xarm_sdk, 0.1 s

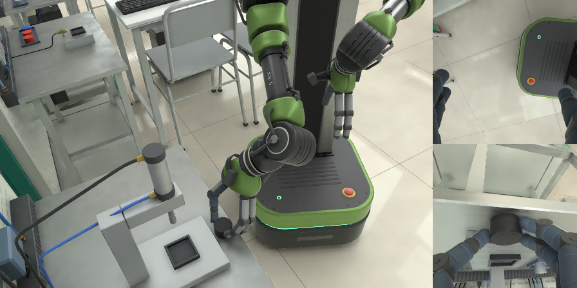R 577 -335 725, 37 -40 -84, 75 66 2, 34, tips 0 -25 145, 12 26 147, -12 26 147. L 302 -34 769, 7 -7 -100, -100 0 -7, 126, tips 0 75 145, 12 -74 147, -12 -74 147. Camera 1024 -308 1364, -74 -4 -67, 3 100 -8
right.set_servo_cartesian([576.8, -335.1, 724.6, 178.9, 32.9, 131.0])
right.set_gripper_position(227)
right.move_thumb(0.0, -25.2, 145.2)
right.move_index(11.5, 25.5, 146.8)
right.move_middle(-11.5, 25.6, 146.8)
left.set_servo_cartesian([301.5, -34.4, 769.0, -175.8, -3.8, -90.1])
left.set_gripper_position(850)
left.move_thumb(0.0, 75.2, 145.4)
left.move_index(11.5, -74.1, 146.5)
left.move_middle(-11.5, -74.1, 146.5)

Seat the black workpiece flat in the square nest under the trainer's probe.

right.set_servo_cartesian([575.8, -335.0, 733.5, 178.9, 33.0, 131.0])
right.set_gripper_position(126)
right.move_thumb(0.0, -19.9, 143.8)
right.move_index(11.5, 20.8, 145.9)
right.move_middle(-11.5, 20.9, 145.9)
left.set_servo_cartesian([301.4, -34.3, 768.9, -175.8, -3.8, -90.1])
